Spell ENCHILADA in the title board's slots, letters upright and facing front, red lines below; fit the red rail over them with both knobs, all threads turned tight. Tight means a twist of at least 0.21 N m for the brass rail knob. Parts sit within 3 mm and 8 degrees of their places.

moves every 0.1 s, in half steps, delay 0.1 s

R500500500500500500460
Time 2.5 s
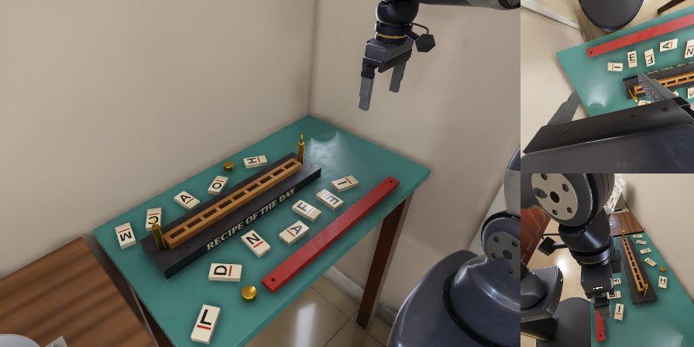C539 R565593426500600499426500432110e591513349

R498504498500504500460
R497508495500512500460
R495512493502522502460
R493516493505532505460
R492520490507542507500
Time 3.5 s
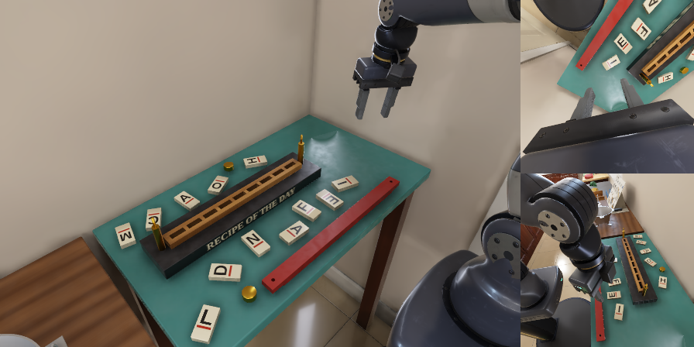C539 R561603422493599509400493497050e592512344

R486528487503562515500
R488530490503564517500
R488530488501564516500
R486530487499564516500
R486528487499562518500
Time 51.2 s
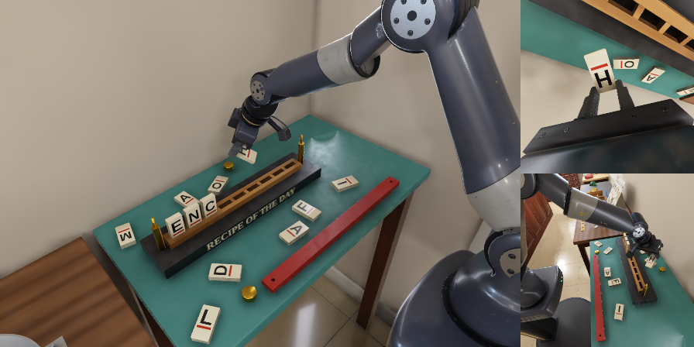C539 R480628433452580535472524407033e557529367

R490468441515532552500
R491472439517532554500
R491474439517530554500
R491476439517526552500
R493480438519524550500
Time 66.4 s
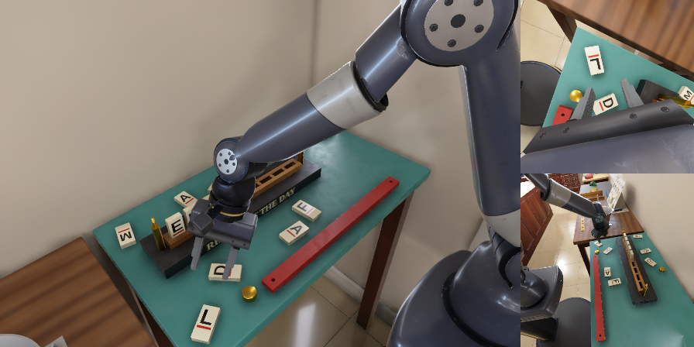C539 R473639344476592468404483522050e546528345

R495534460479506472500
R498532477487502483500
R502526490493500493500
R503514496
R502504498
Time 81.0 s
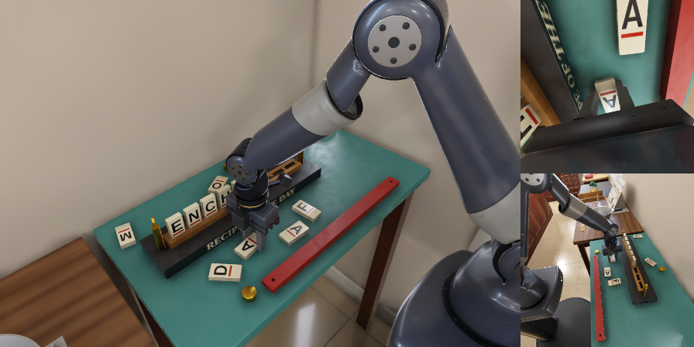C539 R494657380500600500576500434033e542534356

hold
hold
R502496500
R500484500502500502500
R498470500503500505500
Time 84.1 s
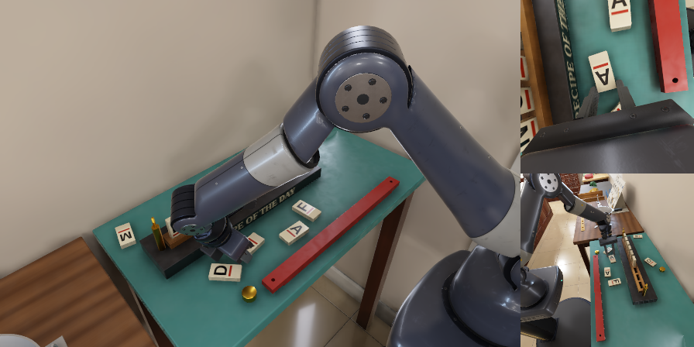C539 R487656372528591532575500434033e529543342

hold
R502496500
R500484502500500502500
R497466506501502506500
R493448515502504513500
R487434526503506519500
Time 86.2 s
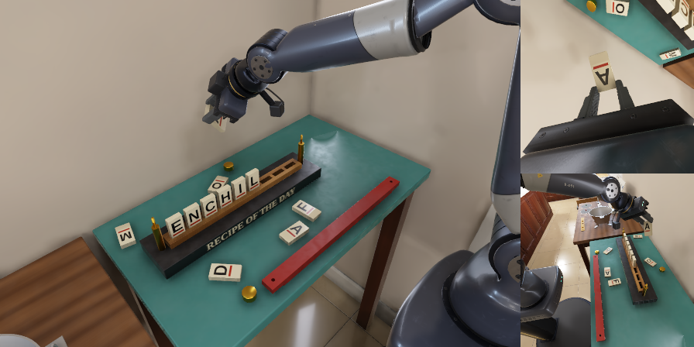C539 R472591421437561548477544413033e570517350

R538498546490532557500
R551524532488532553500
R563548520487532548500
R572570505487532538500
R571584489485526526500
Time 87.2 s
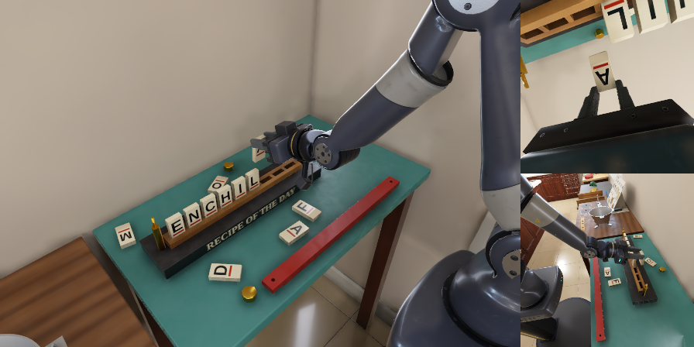C539 R500620425438538569425500434033e563523360

R512532488495500493500
R505516495
R502504498498500500500
hold
hold
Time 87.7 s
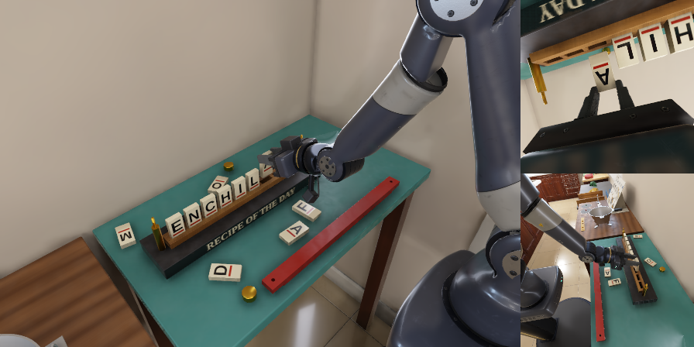C539 R502626423440542568425500434033e562524361

hold
R502504500497500504500
R500508500497500506500
R502510500497500504500
R502510498
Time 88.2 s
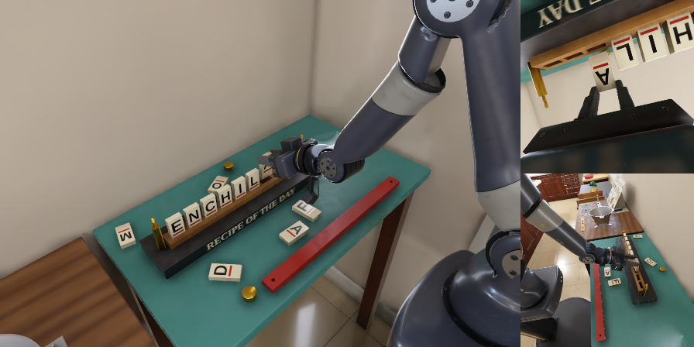C539 R502628423439542567425497434033e561525362

R502510498
R502510500
R502510500
R502510500
R502510500
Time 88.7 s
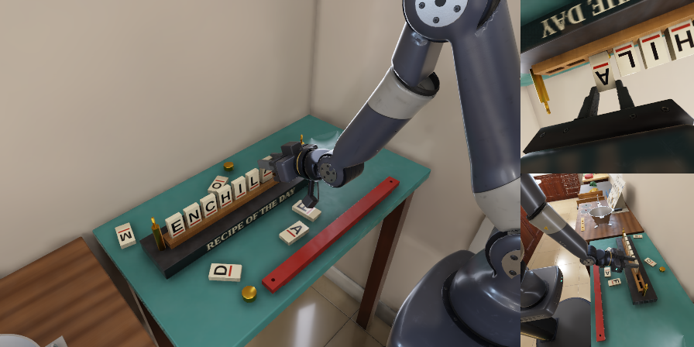C539 R502631423439542567425497434033e559527364

R502510500
R502510500
R500510498
R502508498
hold
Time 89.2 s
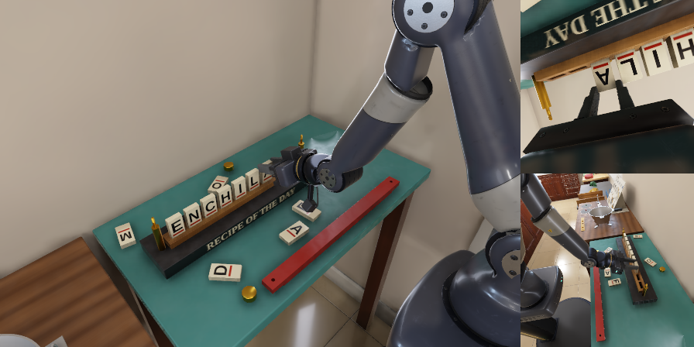C539 R502634423439542567425497434033e557529366

R502500500
hold
hold
R502500500500500500510
R502500500500500500505
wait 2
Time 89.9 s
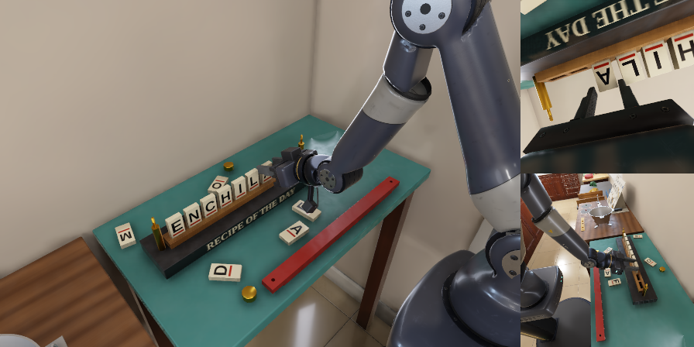C539 R502634423439542567425497434038e556529366

R500494498
R504482491502500502500
R504472480500496502500
R495470462493490495500
R481474446486484485512
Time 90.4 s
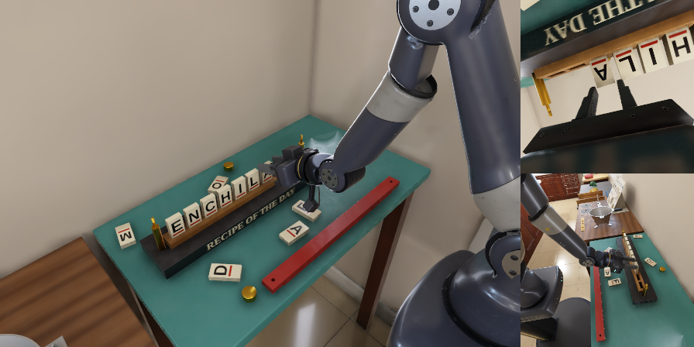C539 R502630420438543566426496433038e560524362

R468488429478478476500
R458502419472472466500
R452510416469470460500
R451516414470468454500
R454518416472468452500
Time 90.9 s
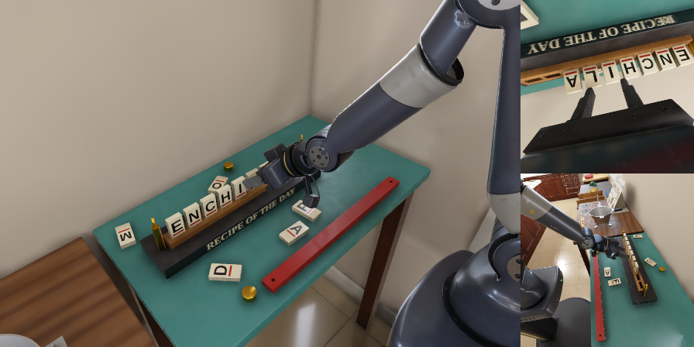C539 R492630400442572538443498418050e566518350

R454518416474470451500
R456520419477470449500
R459524423479470447500
R460524428479470447500
R462524428481472446500
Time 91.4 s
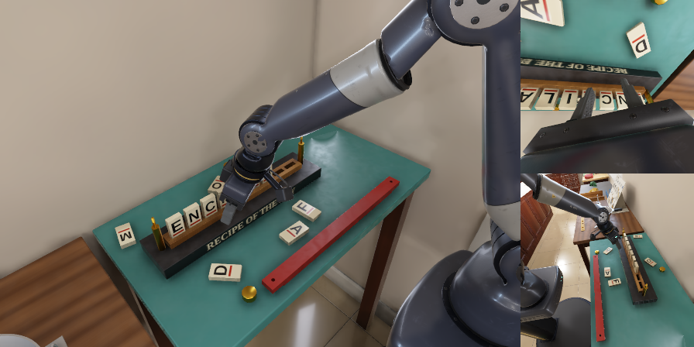C539 R480635378477597509468501405050e551525348

R466526433485474446500
R472528442489478451500
R480532454491484460500
R486536467495488471500
R493534480497492483500
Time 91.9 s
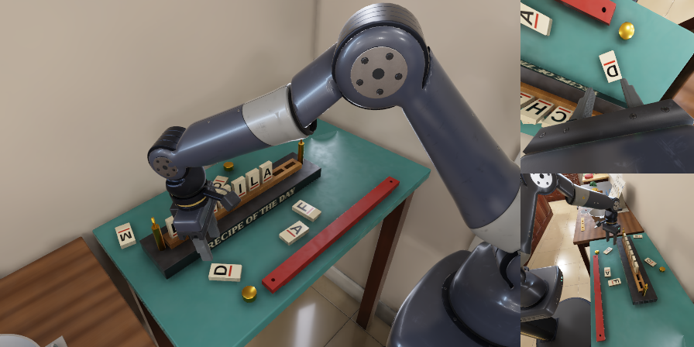C539 R472643363520598498488500401050e529543346

R499526492498498491500
R502512498498500498500
hold
hold
hold
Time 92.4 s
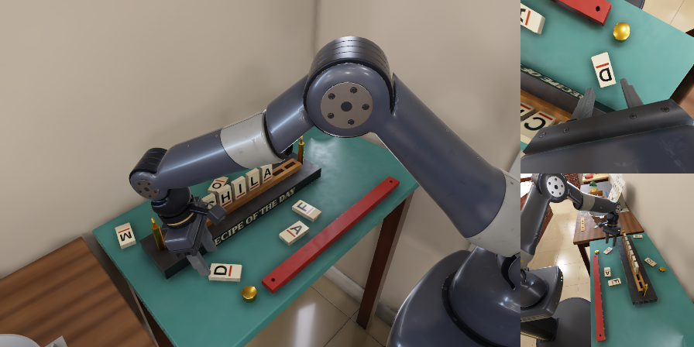C539 R471647361526597497490500400050e526547346

R502500500
R502506500
R504514501
R504522499
R504528499
R502528500
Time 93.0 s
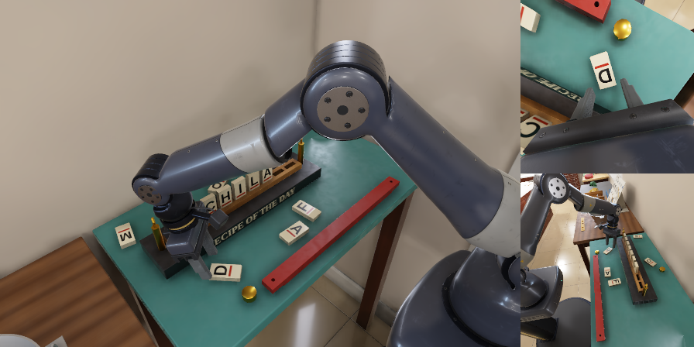C539 R471652361526597497490500400050e525549346

R502522500
R502516500
R502508500502500500472
R502502500
hold
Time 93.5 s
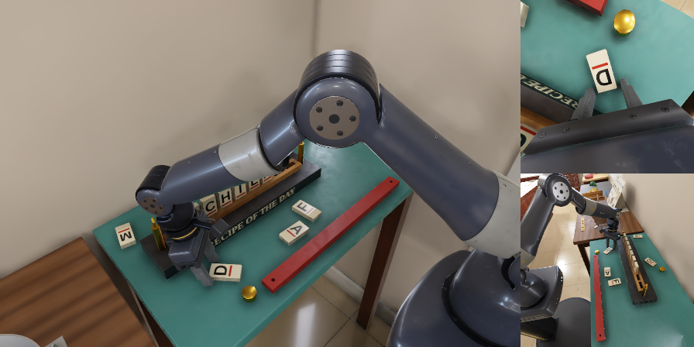C539 R471656361526597498490500400039e524551347

hold
hold
hold
R502496500
R502484502499500504500
R501468508501500506500
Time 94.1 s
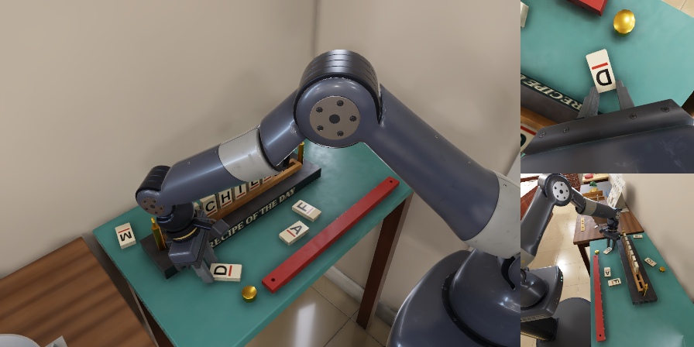C539 R471655361525597498490500400033e524550347

R497448518502504509500
R495436530504506513500
R492422543506508521500
R492410557507512528500
R492406568510514534500
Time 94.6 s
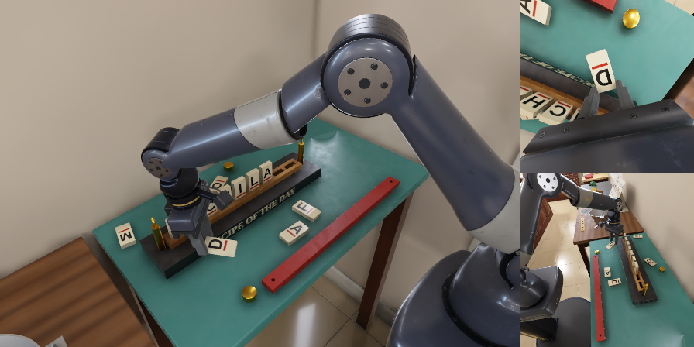C539 R469637371509600501483502401033e535538349

R490406575513514539500
R494410578515516539500
R497414581515516539500
R501416584517516542500
R505418586520518544500
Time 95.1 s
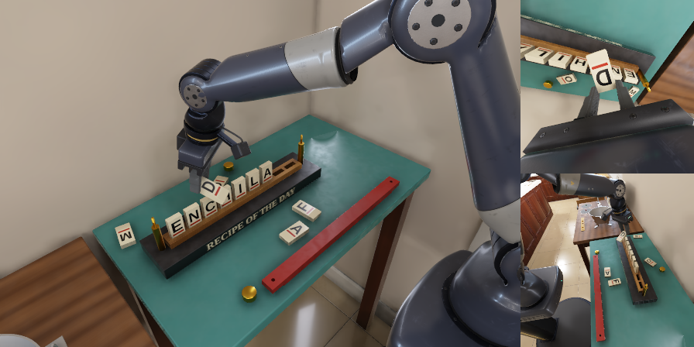C539 R467614392473595515468506406033e553525351

R510422587522518545500
R514426588522518545500
R520432589524518545500
R529438589526518545500
R537448588528520548500
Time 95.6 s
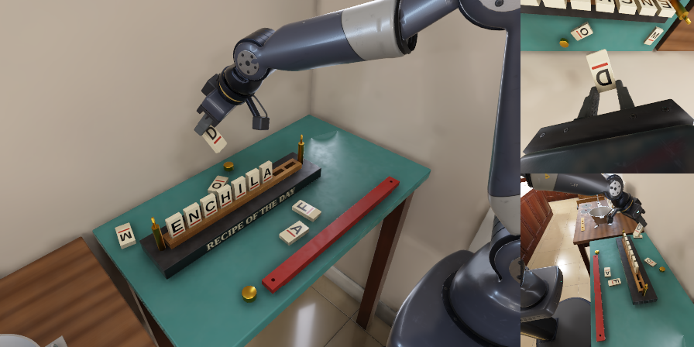C539 R470595416442571540449507414033e568518350

R547458588530520548500
R557476578531520544500
R569496568529520542500
R580524553526518537500
R585548534523518531500
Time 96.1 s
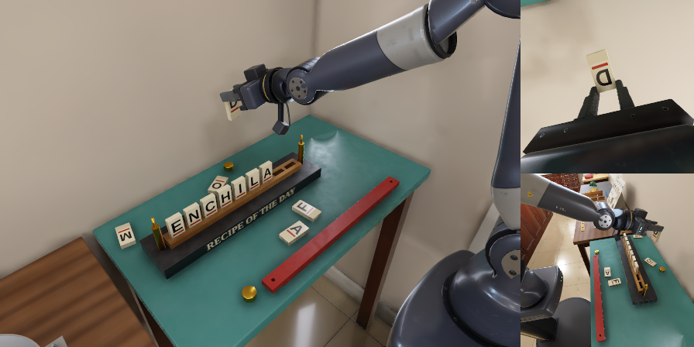C539 R486592436430530565433504426033e572517354

R583568511516516521500
R580586494510512514500
R564590481503508507500
R554588473496506501500
R542578473492504497500
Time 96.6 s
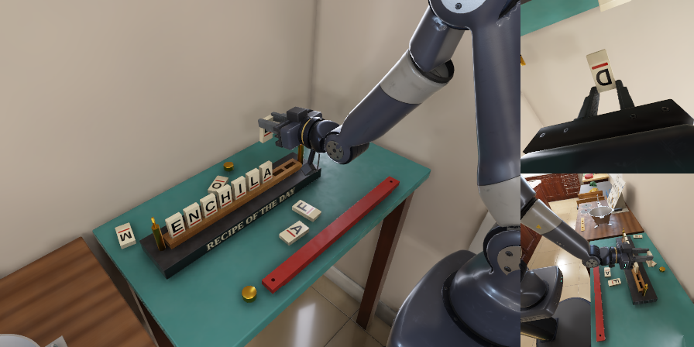C539 R505613434435519573425500434033e565525367

R531566477491502492500
R517548483493500493500
R510530488495500495500
R505514495496500497500
hold
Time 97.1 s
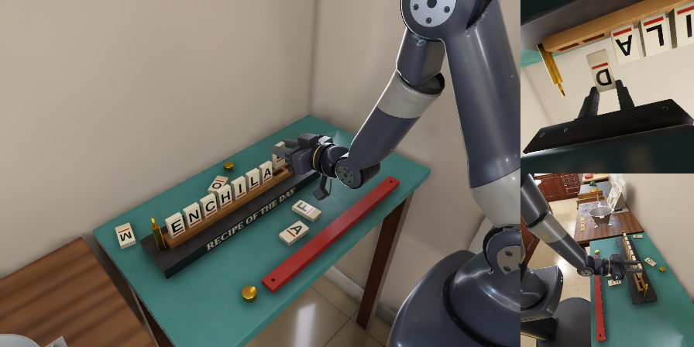C539 R510625430436526573425500434033e561528371

hold
hold
R500502500500500502500
R500506500497500504500
R500510502495500503500
R500510502495500503500
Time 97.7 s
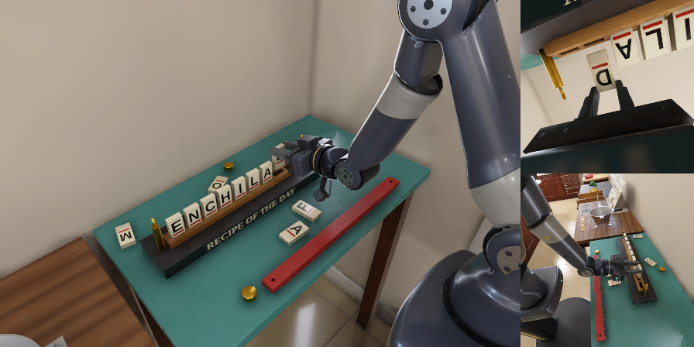C539 R510627430436526572425498434033e561529372

R500512500
R502510498
R502510498
R502510500
R502510500
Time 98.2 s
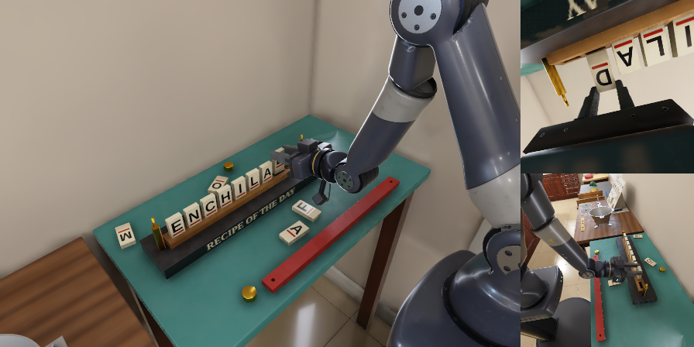C539 R509630430436527572425496434033e559532374

R502510500
R502512498
R500510500
R500510498
R502508498
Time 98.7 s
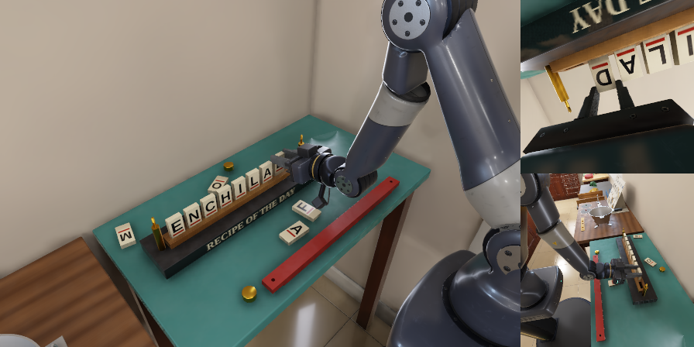C539 R509633430436527572425496434033e557534376

R502506500
R502504500
hold
hold
R500500500500500500510
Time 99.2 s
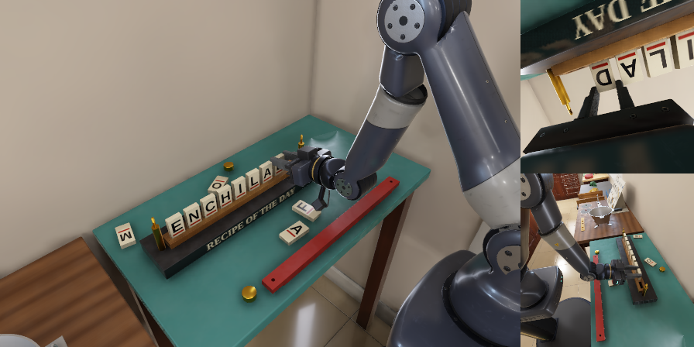C539 R509634430436526572425497434033e556535377

R500500500500500500505
hold
R502500498
R505494497
R508482491
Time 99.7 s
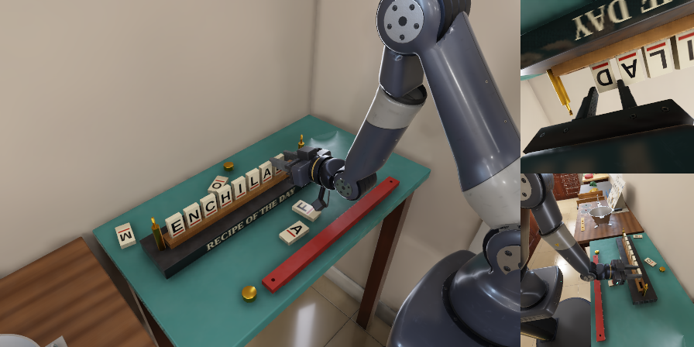C539 R510634430436526572425497434038e557535377

R511470484496502501500
R515468474485506503500
R518474467470512507512
R519488461456518508500
R518500459446522508500
